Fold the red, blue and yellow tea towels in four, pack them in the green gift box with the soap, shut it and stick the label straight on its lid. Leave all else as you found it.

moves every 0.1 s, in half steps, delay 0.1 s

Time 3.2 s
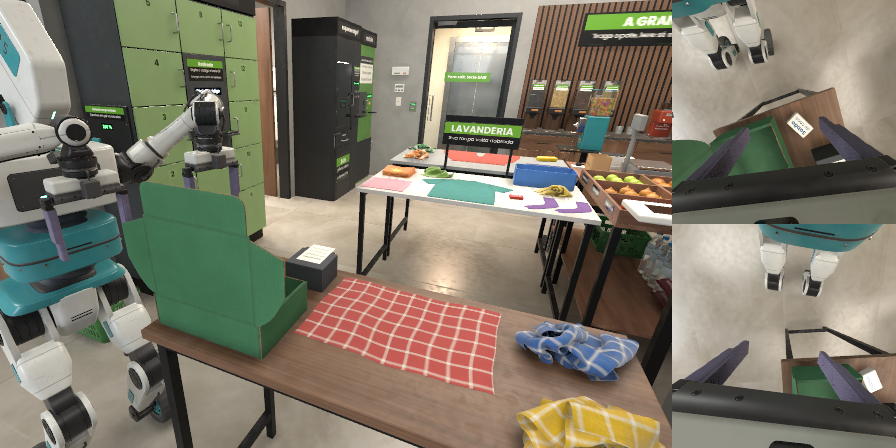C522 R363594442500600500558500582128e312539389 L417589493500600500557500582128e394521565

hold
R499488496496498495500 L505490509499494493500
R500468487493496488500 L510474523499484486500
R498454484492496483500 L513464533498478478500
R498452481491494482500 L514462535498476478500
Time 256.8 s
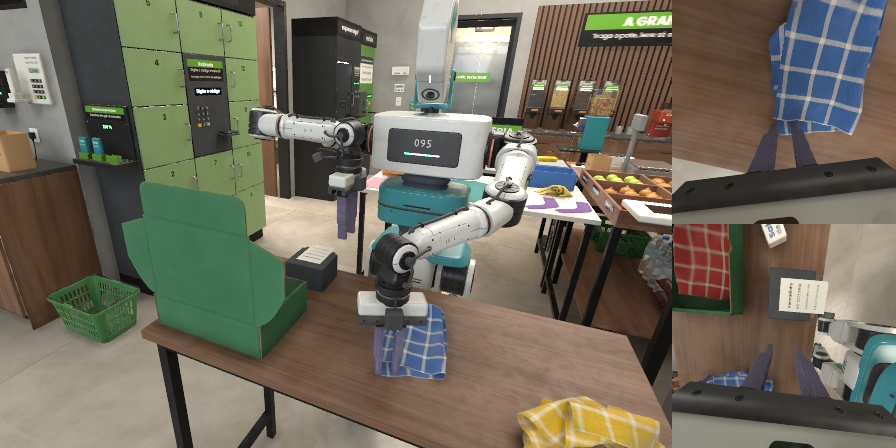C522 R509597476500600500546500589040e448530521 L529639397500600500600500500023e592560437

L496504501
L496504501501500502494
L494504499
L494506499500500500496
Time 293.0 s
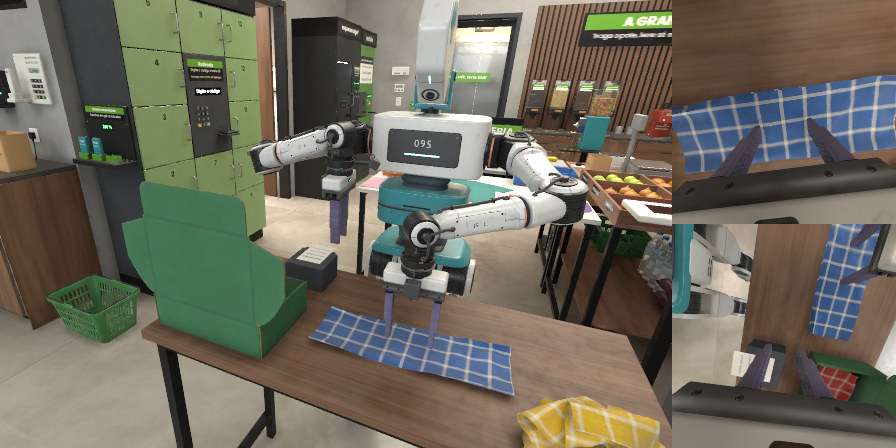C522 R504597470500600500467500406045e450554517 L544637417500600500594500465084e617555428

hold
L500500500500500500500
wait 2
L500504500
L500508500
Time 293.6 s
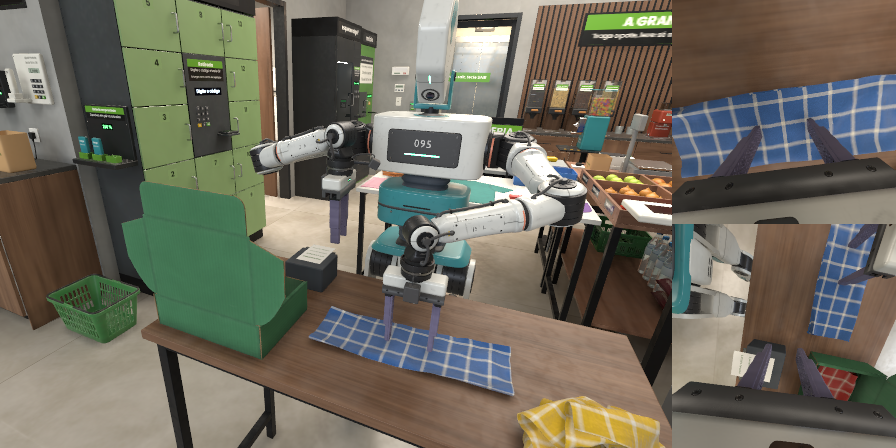C522 R504597470500600500467500406045e450554517 L544638417500600500593500464084e617556428

L500510500
L500508500
L500508500
L500510500
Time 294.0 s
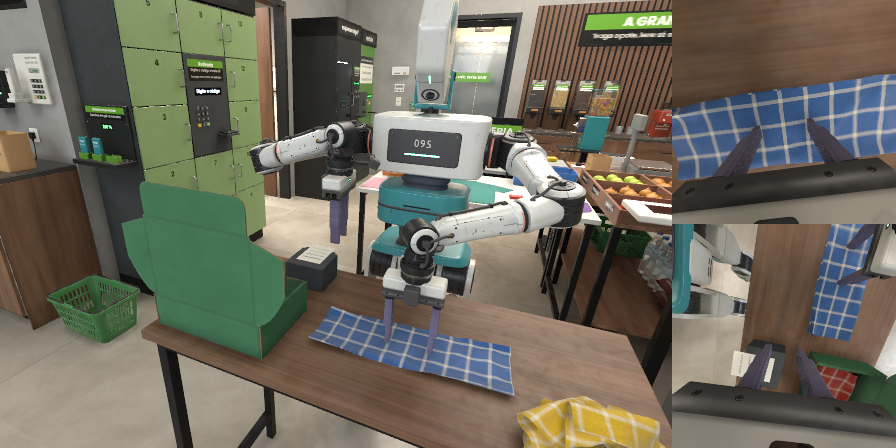C522 R504597470500600500467500406045e450554517 L544639417500600500593500464084e616557428

hold
L500510500500500500493
hold
hold
L500510500500500500504
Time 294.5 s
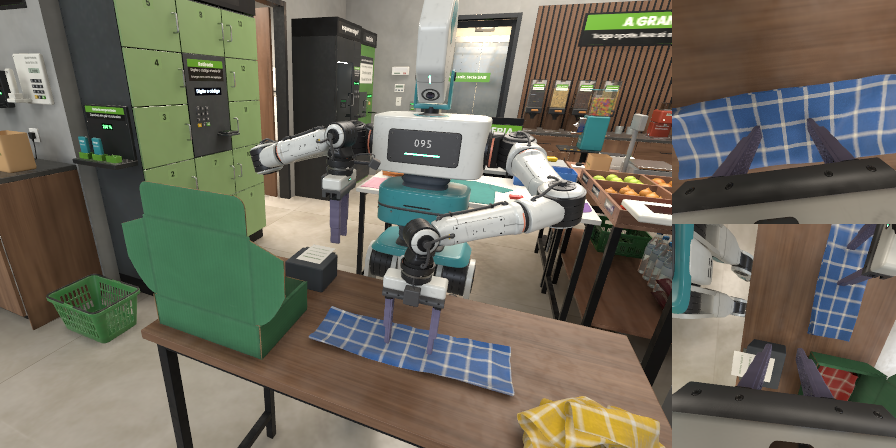C522 R504597471500600500467500406045e450554517 L544639417500600500593500464077e617557428

L503508500502500499493
hold
hold
L503510500
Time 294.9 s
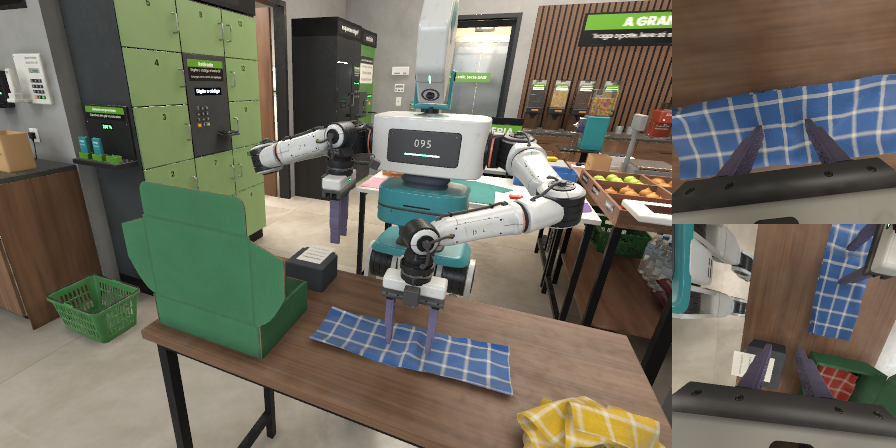C522 R504597470500600500467500406045e450554517 L544639417500600500593500464077e616557428

hold
hold
L503510500499500498493
hold
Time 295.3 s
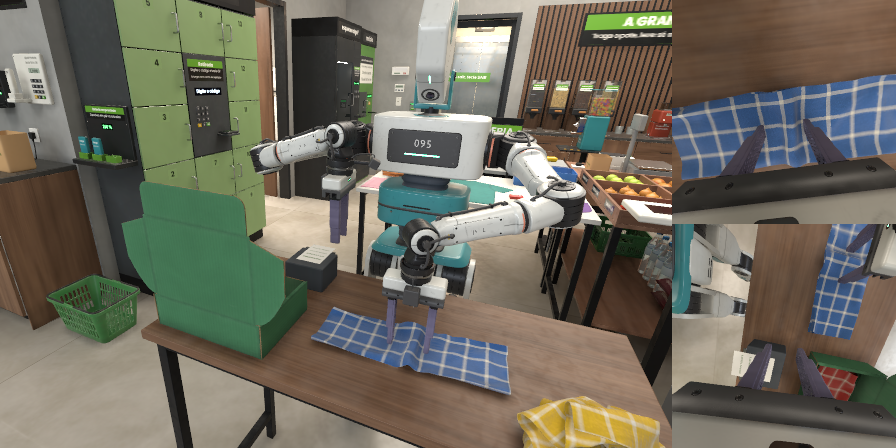C522 R504597470500600500467500406045e450554517 L544639417500600500593500464070e617557428

L501510502500500500493
hold
L503512500502500499497
hold
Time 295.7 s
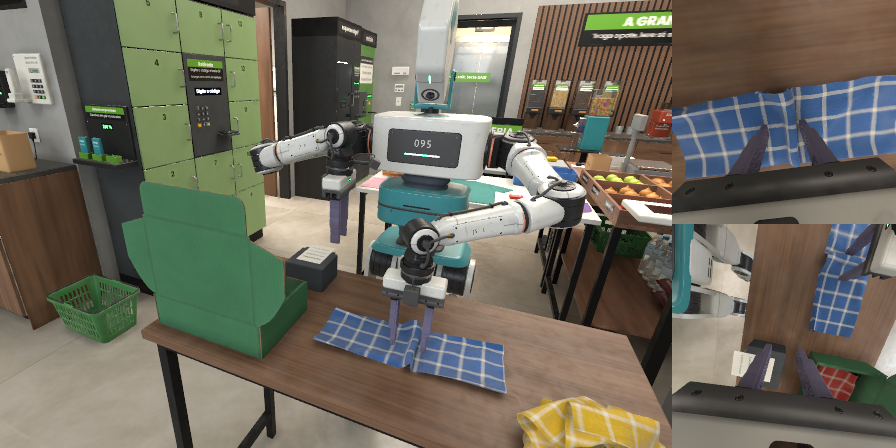C522 R504597470500600500467500406045e450554517 L544639417500600499593500464057e617557428

L503510500502500499495
hold
L503510500499500498492
hold
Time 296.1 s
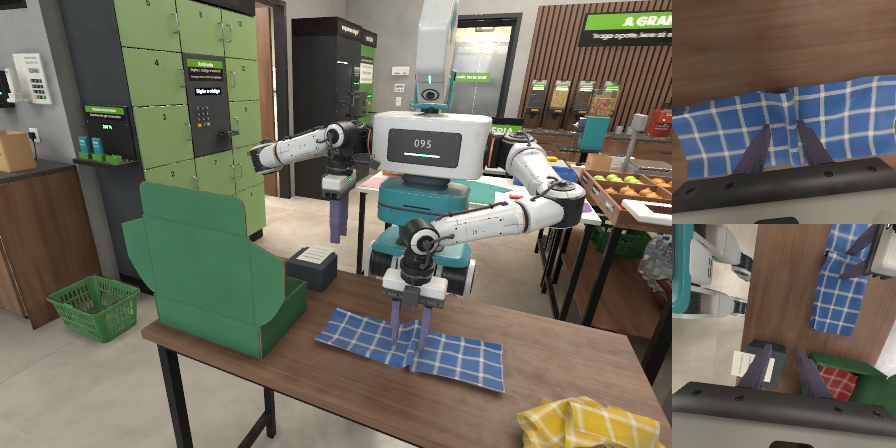C522 R504597470500600500467500406045e450554517 L544639417500600500593500464049e616557428

L503512500500500500493
hold
L504510502502500499493
hold
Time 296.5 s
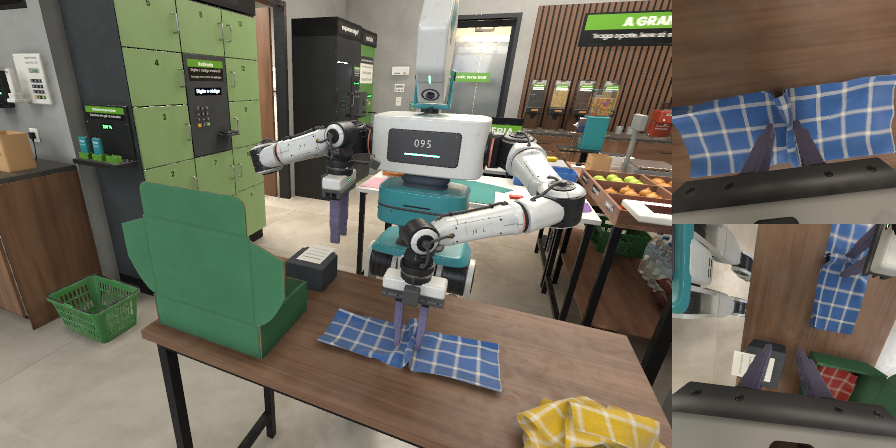C522 R504597471500600500467500406045e450554517 L544639417499600499593500464035e617557428

L503510500502500499497
hold
L503512500499500498495
hold
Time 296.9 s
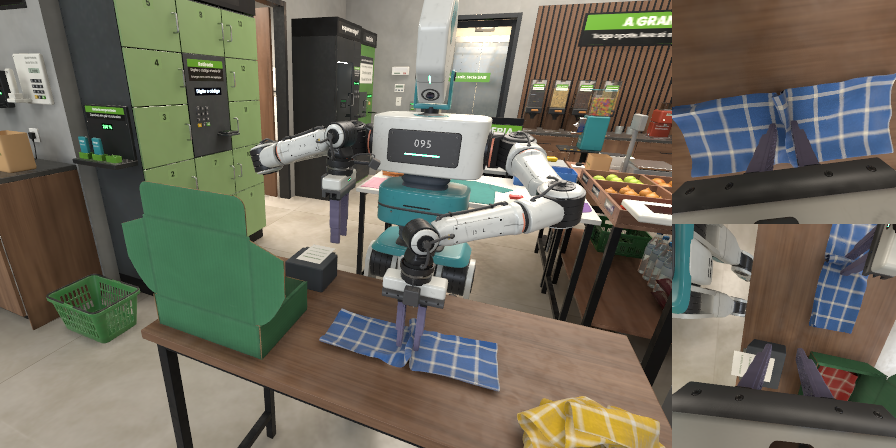C522 R504597470500600500467500406045e450554517 L544639417500600500593500464026e617557428

L501510502502500499497
hold
L504510502500500500494
hold
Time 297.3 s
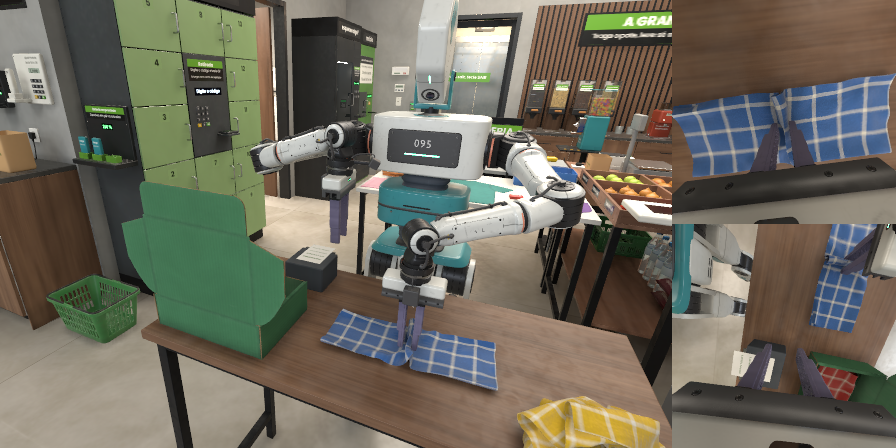C522 R504597470500600500467500406045e450554517 L544639417500600500593500464020e616557428

L503512500500500497494
hold
hold
hold
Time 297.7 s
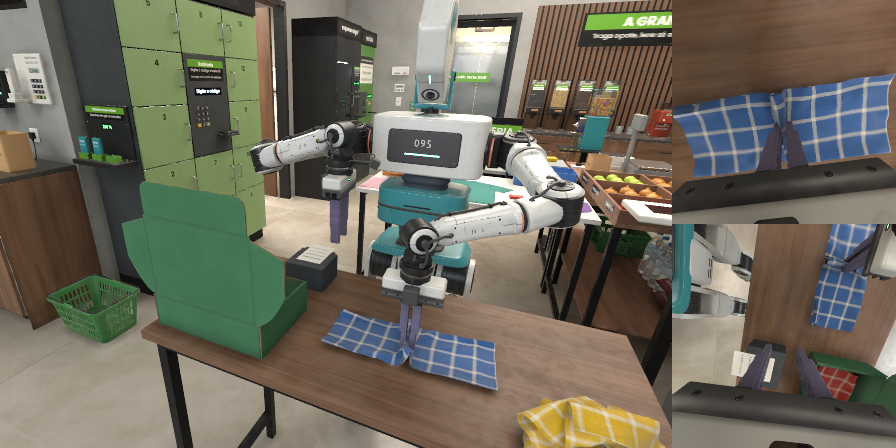C522 R504597470500600500467500406045e450554517 L544639417500600500593500464009e616557429

L503510500
hold
hold
hold
L503512500
hold
hold
hold
L503510500
hold
hold
L503512500
hold
hold
hold
L503510500
hold
hold
L503512500
hold
hold
hold
hold
L503510500
hold
hold
L503512500
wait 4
L503510500
hold
hold
L503512500
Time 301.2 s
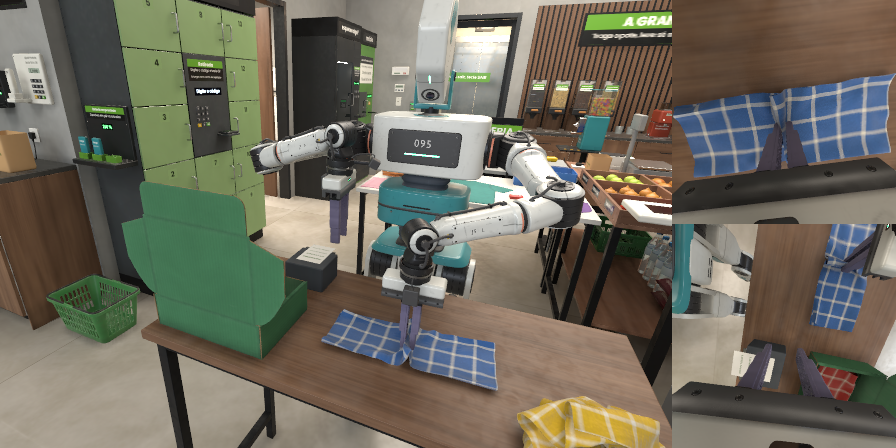C522 R504597470500600500467500406045e450554517 L544639417500600500593500464009e616557428

hold
hold
hold
hold
L503510500
hold
hold
L503512500
hold
hold
hold
hold
L503510500
hold
hold
L503512500
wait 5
L502504499500500500500
L503508500
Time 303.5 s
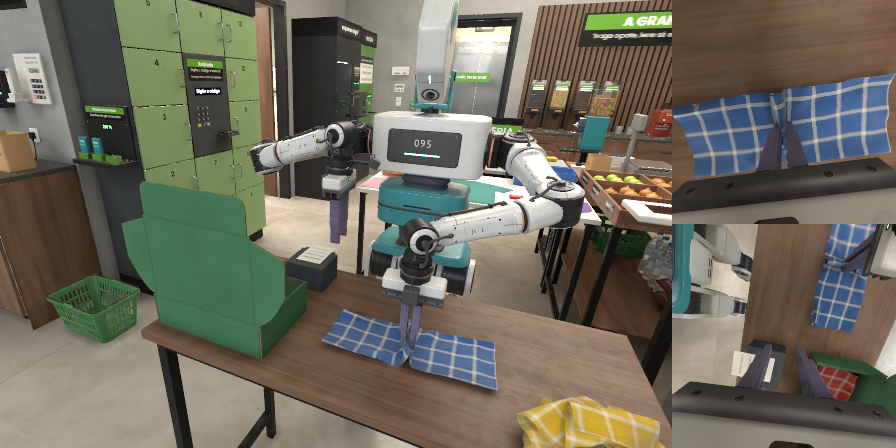C522 R504597470500600500467500406045e450554517 L544639417500600500593500464008e616557428

L501508502501500502495
L501506502
L501504502
L501502502
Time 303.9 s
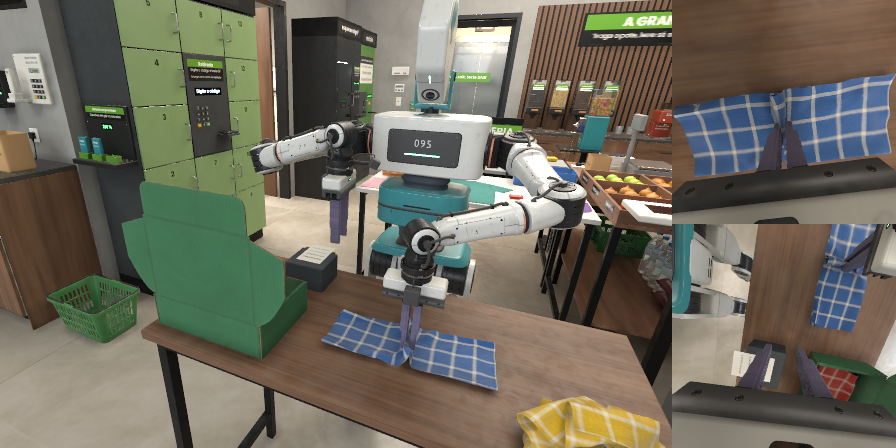C522 R504597470500600500467500406045e450554517 L544639417499600500593501464008e617557428

L501500502
L503498500
L504492499
L503488500500500497500
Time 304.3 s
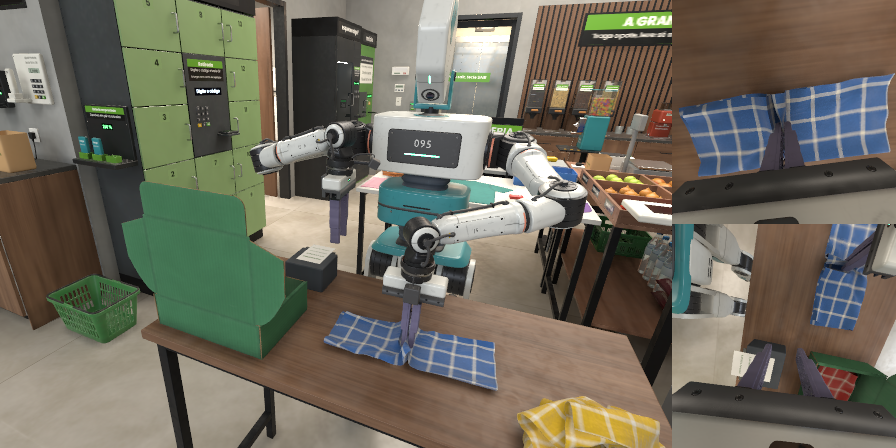C522 R504597470500600500467500406045e450554517 L544638417499600500593501464003e617557428

L500480500
L500474500
L500470500
L500468500
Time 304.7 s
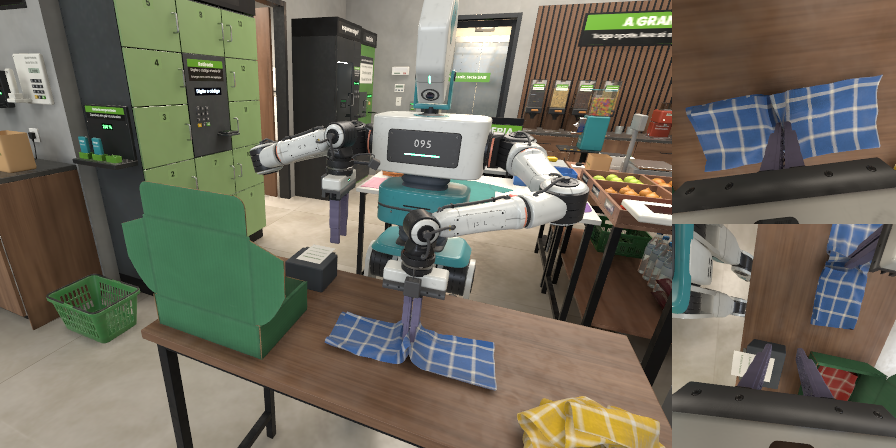C522 R504597470500600500467500406045e450554517 L544633417500600500593500464003e617555428

L500464500
L500464500
L500476500
hold
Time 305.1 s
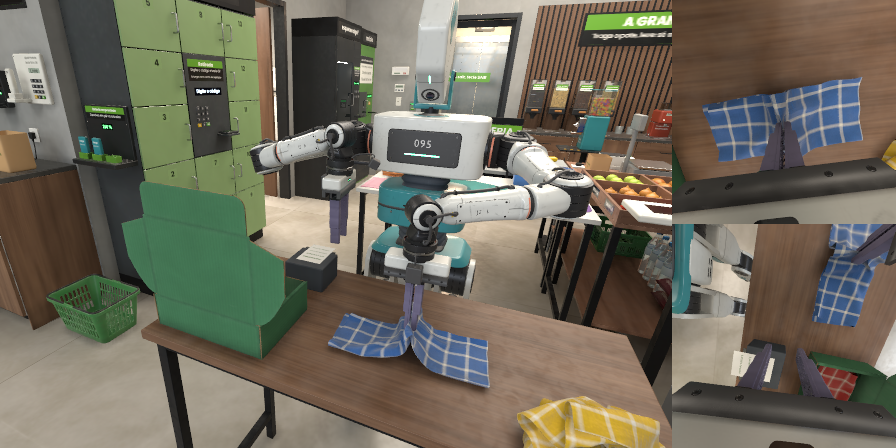C522 R504597470500600500467500406045e450554517 L544626417500600500593500464003e618552427

hold
hold
hold
L499480498500502500500
L498458497498504501500
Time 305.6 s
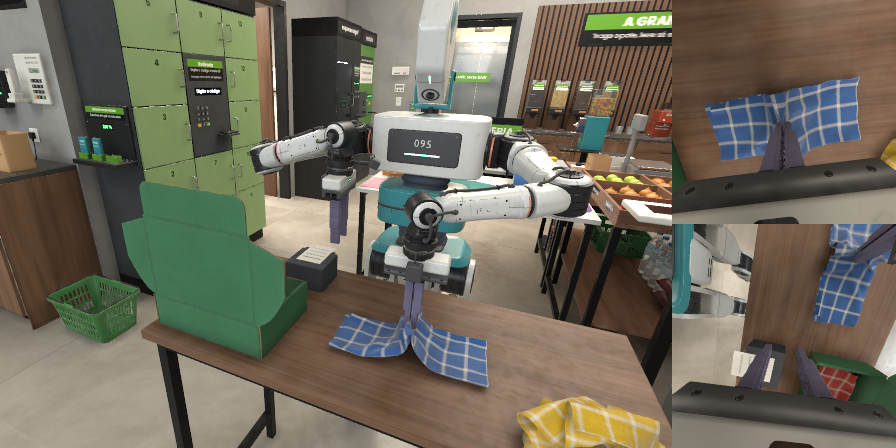C522 R504597470500600500467500406045e450554517 L544624417500600500593500463003e618550427

L499448496498506501500e503470498
L499448496498506501500e503466498
L498448497498504501500
L498450497498504501500
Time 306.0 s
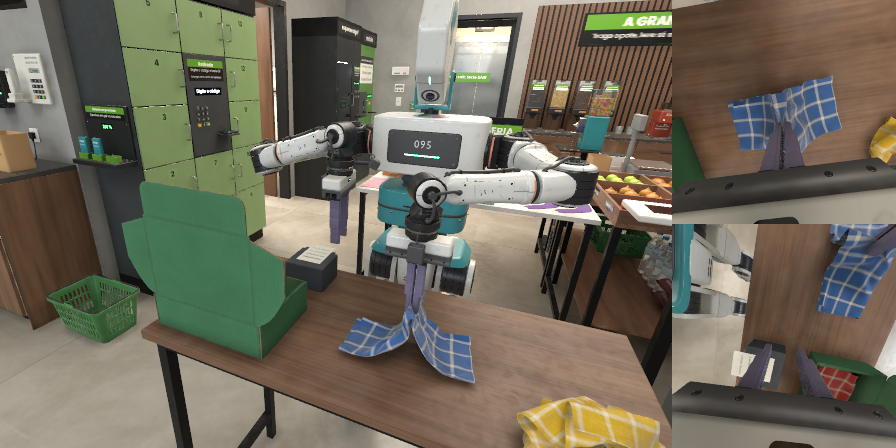C522 R504597470500600500467500406045e450555517 L544612416499600499592500460003e619544427

L498450497497504500500
L498450497499504498500
L496450495500506500500
L496450495498506501500
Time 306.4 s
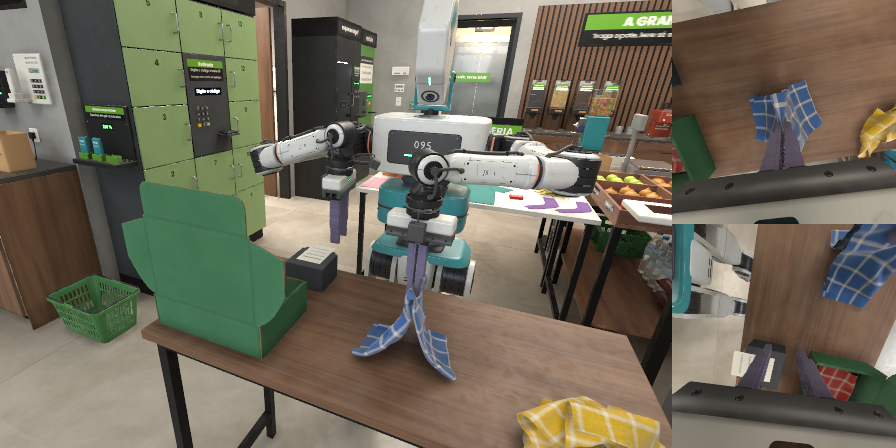C522 R504597470500600500467500406045e450555517 L543601415499600497590500456003e618539427

L498450497498504501500
L498450497498504501500
L498450497497504500500
L498452497497506500500
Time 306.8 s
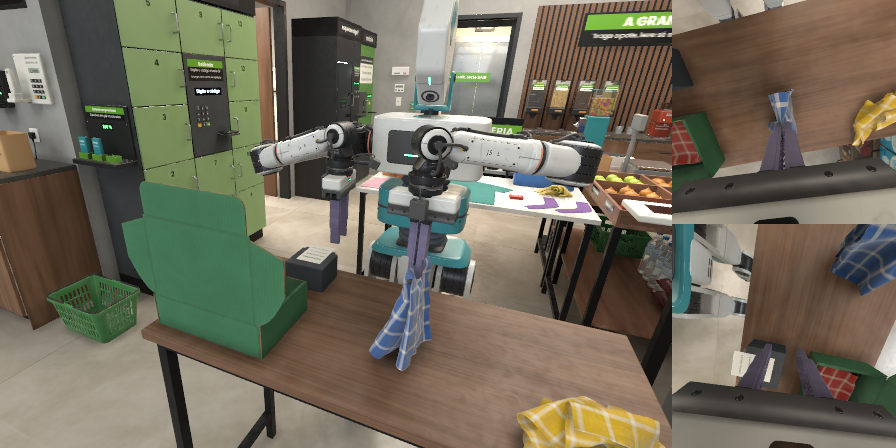C522 R504597470500600500467500406045e450555517 L542591414498600496589500454003e618535428

L495466494497516500500e495476504
L494482489497526500500
L493490488497530500500
L493490488496530498500
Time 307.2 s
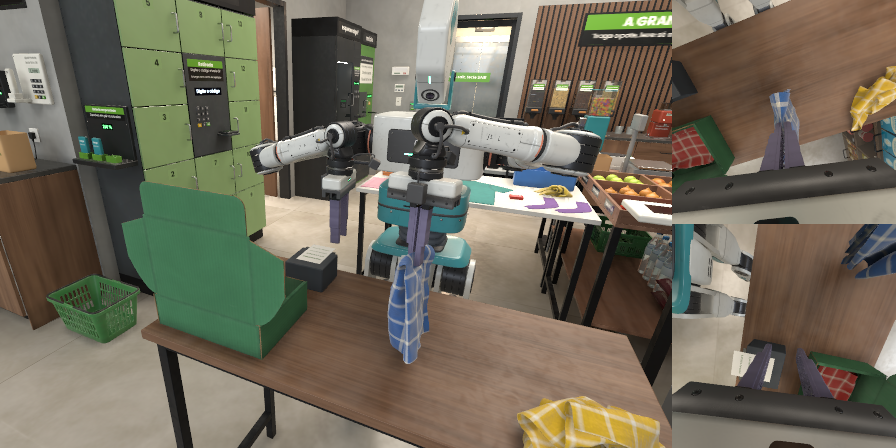C522 R504597470500600500467500406045e450554517 L541585413497600494581499442003e616531428

L493488488496530498500
L494488489497530500500
L494490489497530500500
L493490488496530498500
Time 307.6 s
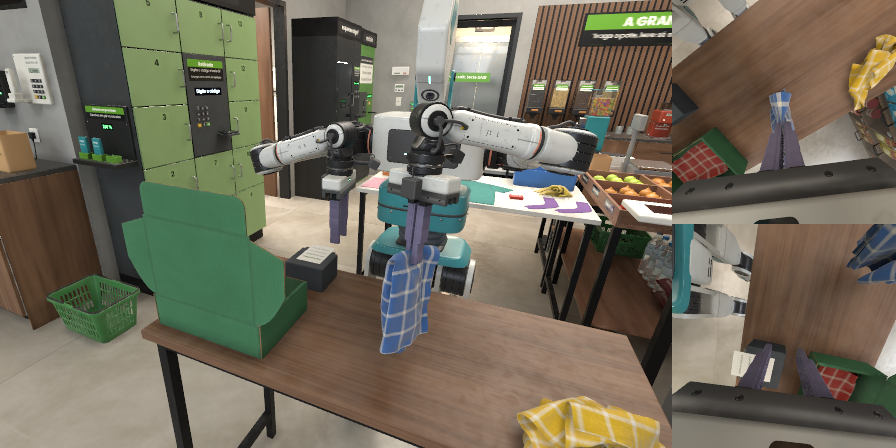C522 R504597470500600500467500406045e450554517 L540582410497600493565497424003e615530429

L493488488496530498500
L491488489496530498500
L491488489497530500500
L493490488497530500500
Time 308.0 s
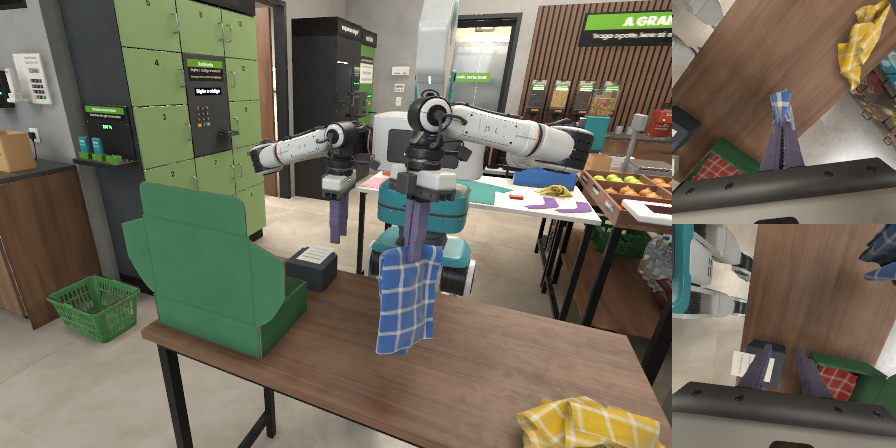C522 R504597470500600500467500406045e450554517 L538580408496600491546494411003e613529429

L494494489496528498500
L493500488496528498500
L493502488496528498500e493496501
L493502488495528497500e494496502
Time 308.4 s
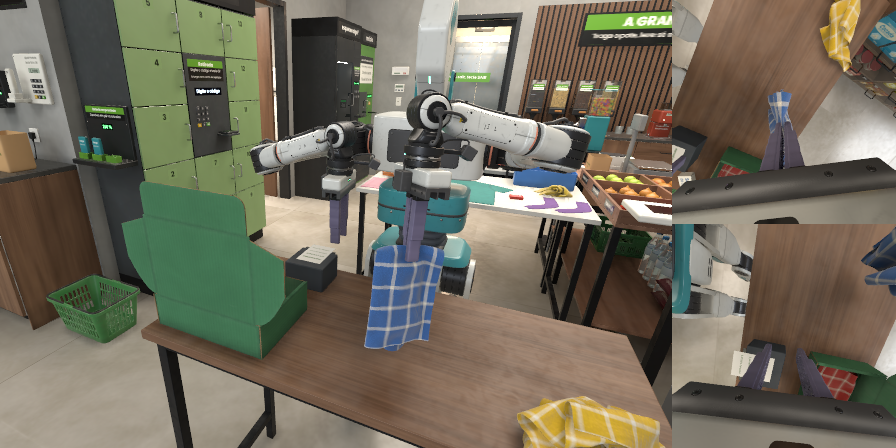C522 R504597470500600500467500406045e450554517 L537579405495599490525491404003e611529430

L493500488495530497500e491498502
L493502488496530498500e493500501
L493502488496528498500e493500501
L493502488496528498500e494496502
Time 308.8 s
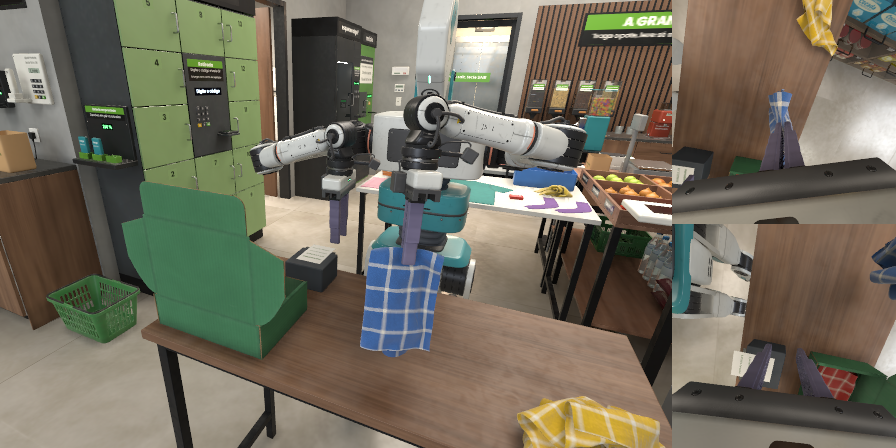C522 R504597470500600500467500406045e450554517 L535579402495599487503487401003e610528430

L493502488496528498500e493498501
L493502488496528498500
L493502488495528497500
L493502488495530497500
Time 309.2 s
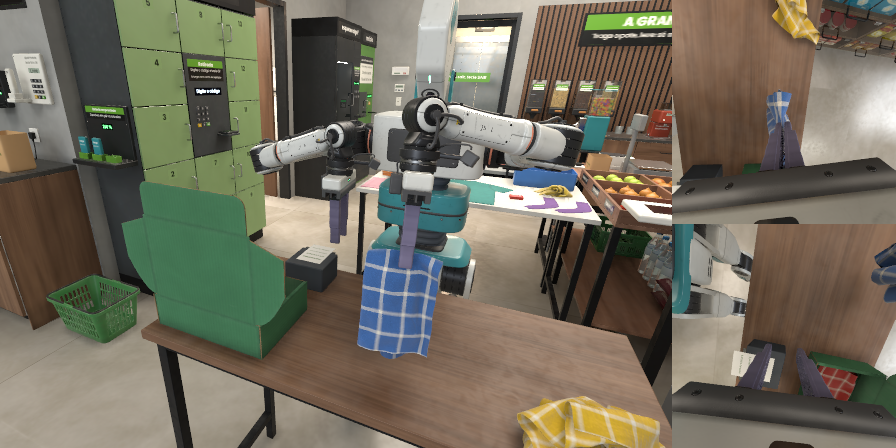C522 R504597470500600500467500406045e450554517 L533580399494599485478484404003e608528430

L493500488496530498500
L493500488498526497500
L495500491499516498500
hold
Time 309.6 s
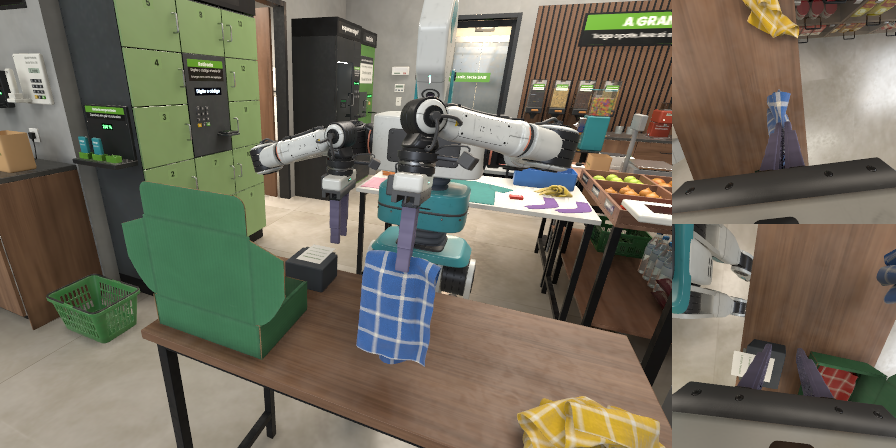C522 R504597470500600500467500406045e450554517 L532580397493599485461483409003e607529431

L500500500
hold
hold
hold
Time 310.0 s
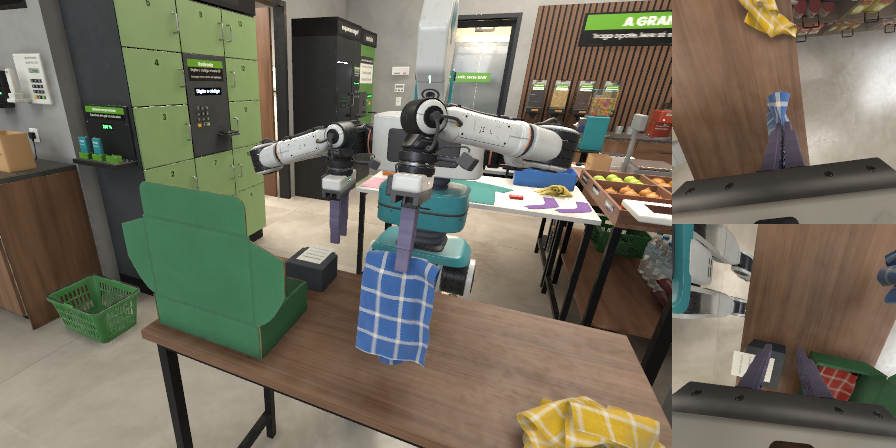C522 R504597470500600500467500406045e450554517 L532580397493598484461483410003e607529431

hold
hold
hold
hold
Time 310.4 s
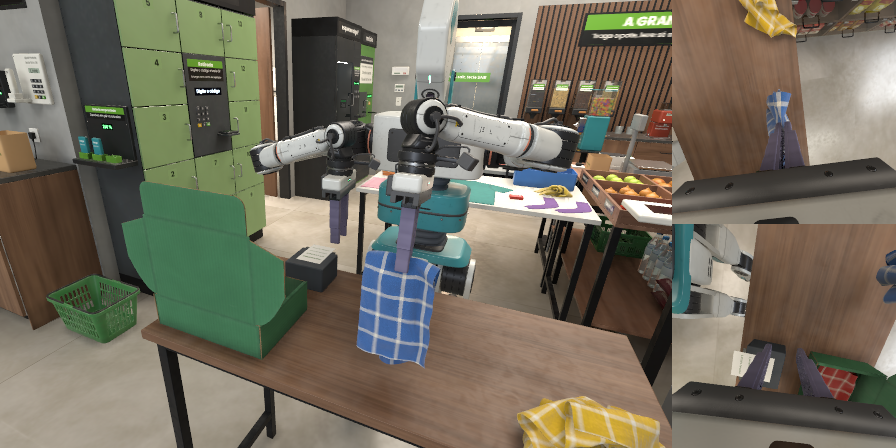C522 R504597470500600500467500406045e450554517 L532580397493599484461483410003e607529431

hold
hold
hold
hold
